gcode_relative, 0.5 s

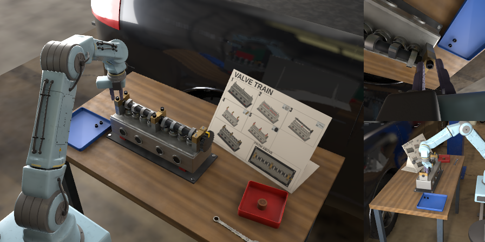R 583 194 189, 0 0 -100, -62 78 0, 21. Base. Camera -224 -666 1030, 63 44 -64, 57 -82 0

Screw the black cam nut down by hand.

G91 G1 X2.6 Y9.5 Z0.6 A-0.4 B0.1 C59.5 S21.1
